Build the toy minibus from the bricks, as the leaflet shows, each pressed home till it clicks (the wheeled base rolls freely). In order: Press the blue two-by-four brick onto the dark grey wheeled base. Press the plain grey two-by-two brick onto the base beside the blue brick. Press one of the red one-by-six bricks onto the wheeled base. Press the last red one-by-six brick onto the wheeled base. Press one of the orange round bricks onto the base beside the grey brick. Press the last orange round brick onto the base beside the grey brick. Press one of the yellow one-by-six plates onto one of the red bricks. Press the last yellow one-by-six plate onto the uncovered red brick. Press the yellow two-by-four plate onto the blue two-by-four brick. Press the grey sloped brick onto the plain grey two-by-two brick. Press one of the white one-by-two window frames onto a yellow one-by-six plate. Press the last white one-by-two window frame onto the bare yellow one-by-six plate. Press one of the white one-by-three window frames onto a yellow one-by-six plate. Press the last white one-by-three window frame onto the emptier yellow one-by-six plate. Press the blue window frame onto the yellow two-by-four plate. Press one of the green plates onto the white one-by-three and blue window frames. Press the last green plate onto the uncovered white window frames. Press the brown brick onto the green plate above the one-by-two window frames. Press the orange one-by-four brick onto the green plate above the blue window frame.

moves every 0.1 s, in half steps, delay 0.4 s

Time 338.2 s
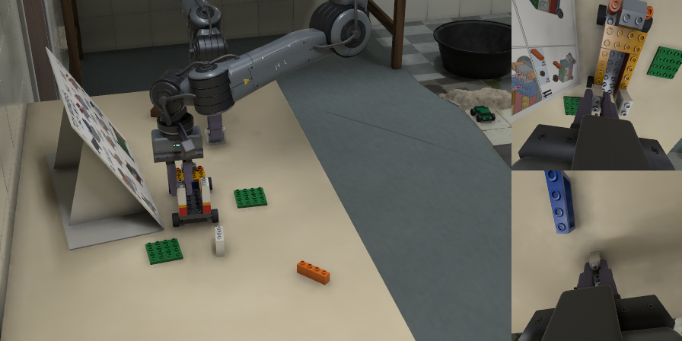C530 R468729684500600500478500598014e432630754 L455715597500600500599500515025e535641624

R500474497 L499470498
R495454484 L502452493501502502500
R493442470501496502500 L515448484500502500506
R495454466501486502500 L536476458500504500500
R495472466500474500500 L553510435500506500500
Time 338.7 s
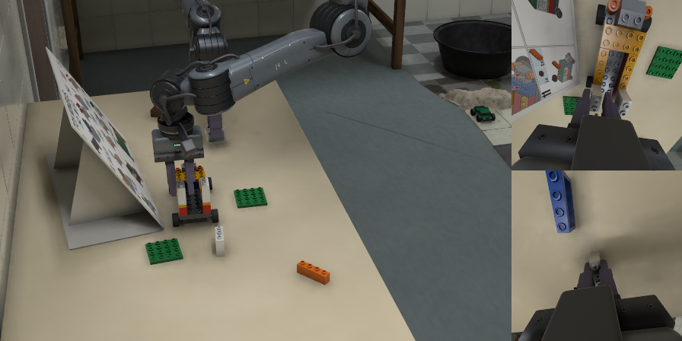C530 R468728684500600500478500598014e432629754 L456714597500600500599500515024e535641624

R494482459500466500500 L563526425499506498500
R491486452500464500500 L560530427500508500500
R488486444500464500500 L551534439500506500500
R490486440502464499500 L539540453500504500500
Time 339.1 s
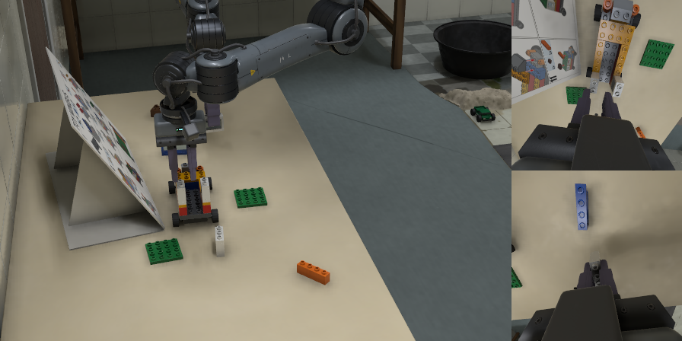C530 R467718679499600500473500596014e428630752 L459705593499600500599501513024e534642630

R488486441500466500500 L519536476
R487486440500466500500 L507528492
R485486441500464500500 L498516501
R489484438500464500500
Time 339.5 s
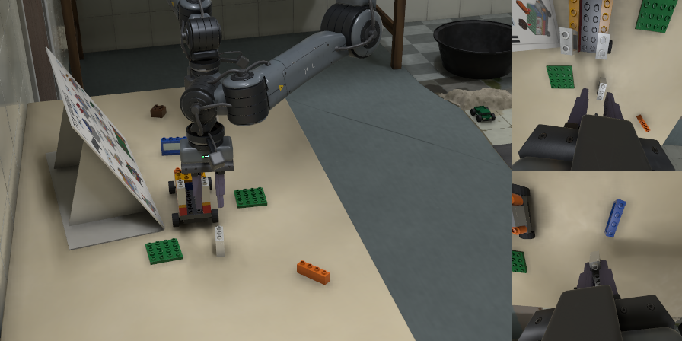C530 R465714669500600500449500586014e428633747 L472712577500600500600500508030e541641621

R487484437500464500500 L500500500
R487484440500466500500
R490484440500466500500
R490486440500464500500
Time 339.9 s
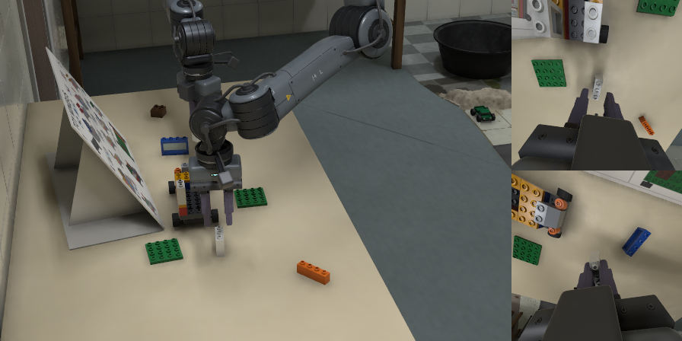C530 R462711656500600500428500569014e435637740 L474718574500600500600500507030e544640616

R489484438500464500500
R487484440500466500500
R487486440500466500500
R487486440500464500500
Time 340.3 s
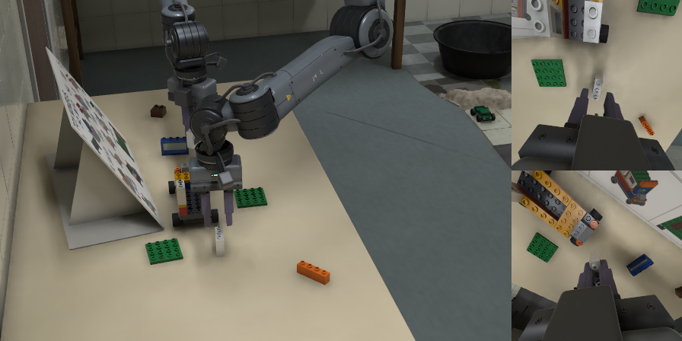C530 R459707642500600500412500547014e441641730 L474718574500600500600500507030e544640616

R491486444500464500500
R491490452498464501500
R492496463498466501500
R491504469500470500500
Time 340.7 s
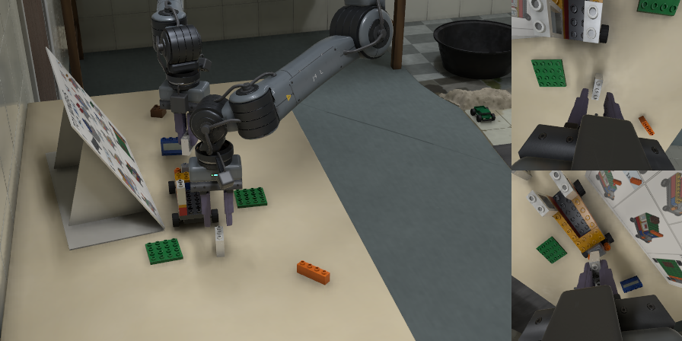C530 R457704629500600500402500521014e445643718 L474718574500600500600500507030e544640616

R493528465500482500500
R492550463500494500500
R495546476
R500530493
